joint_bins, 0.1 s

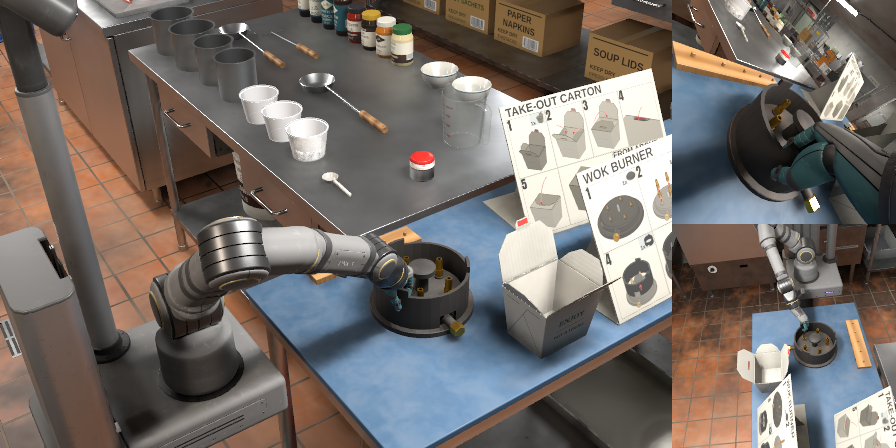R joints -87 -42 -100 128 -37 18 -20, 443 -58 946, 3 2 -100, 90 44 3, 0, tips 11 34 104, 20 47 106, 6 47 106. Torso joints 576. Base. Camera -234 -1020 1906, 42 72 -55, 85 -53 -5

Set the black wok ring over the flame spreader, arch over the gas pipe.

128 128 127 128 128 128 128 0 128 128 128 128 128 128 128 128 128 128 128 128 128
